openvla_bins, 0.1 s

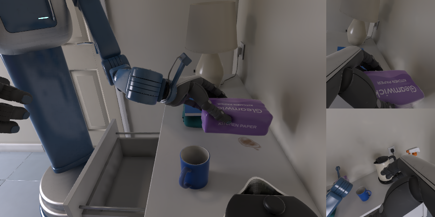R -276 -31 363, 63 23 74, 69 27 -67, 136, tips 21 -16 175, 30 148 177, 6 149 178, -18 150 173, -40 147 146. L 188 -1 640, 83 54 16, -16 51 -85, 86, tips 22 -10 177, 29 -117 178, 6 -117 178, -18 -114 173, -39 -115 155. Camera 1281, -8 -87 -49

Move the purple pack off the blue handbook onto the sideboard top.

128 128 128 128 128 128 255 128 128 128 128 128 128 128 128 128 128 128 128 128 128 128 130 142 131 128 128 128 132 128 129 128 128 128 128 128 128 128 128 128 128 128 128 128
